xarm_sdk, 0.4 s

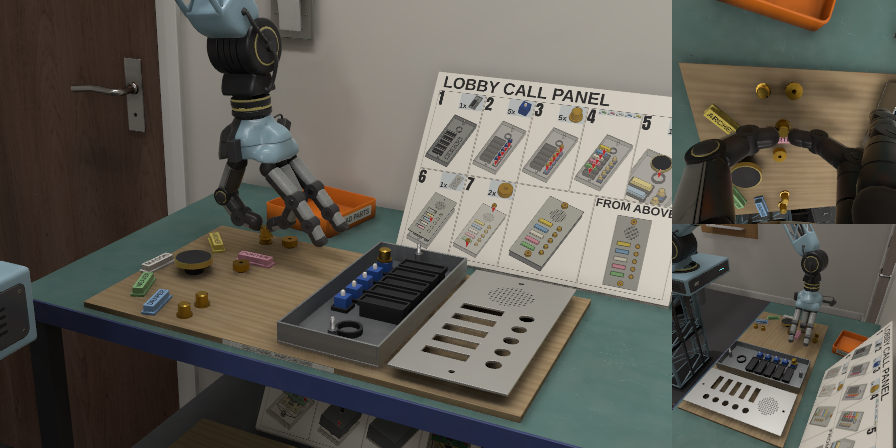R 707 -66 55, 0 -10 -99, -2 -99 10, 9, tips 0 -18 158, 30 114 166, 0 15 160, -30 110 168. Camera -432 -747 557, 84 41 -35, 44 -90 1
arm.set_servo_cartesian([706.9, -66.4, 55.2, 174.1, -0.2, -1.0])
arm.set_gripper_position(53)
arm.move_thumb(0.0, -18.0, 158.0)
arm.move_index(30.3, 114.1, 165.9)
arm.move_middle(0.0, 14.7, 160.0)
arm.move_ring(-30.3, 110.3, 167.8)

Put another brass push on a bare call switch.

arm.set_servo_cartesian([697.8, -153.2, 85.9, 174.7, -0.1, -1.0])
arm.set_gripper_position(0)
arm.move_thumb(0.0, -15.7, 156.3)
arm.move_index(30.3, 106.6, 170.2)
arm.move_middle(0.0, 10.3, 158.0)
arm.move_ring(-30.3, 105.0, 170.6)
